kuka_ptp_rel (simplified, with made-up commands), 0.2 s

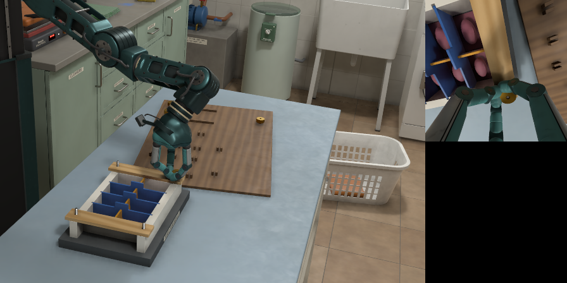R joints -6 61 30 -38 -109 -71, 623 -9 84, -2 -1 -100, 35 94 -2, 0, tips 0 2 146, 11 6 148, -8 5 149. Torso joints 700. Base. Camera 1448 -984 800, -53 73 -44, 79 61 8

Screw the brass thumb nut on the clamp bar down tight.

PTP_REL {A1 0.05, A2 -1.19, A3 2.77, A4 -0.26, A5 -1.14, A6 -0.86}
GRIP(12.3)
SET_index({index_x -1.4, index_y -0.4, index_z 0.3})
SET_middle({middle_x 1.0, middle_y -0.4, middle_z -0.3})
